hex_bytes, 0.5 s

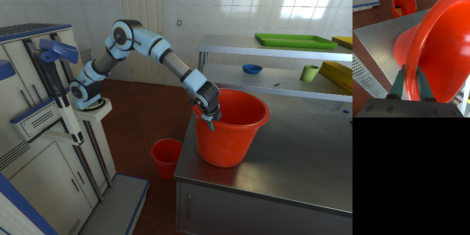R 180 480 646, 29 86 41, 56 -50 66, 26. Camera 1570, 1 56 83, 100 -1 0

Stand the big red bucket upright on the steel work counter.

8118187D380D7CE7D2FFF
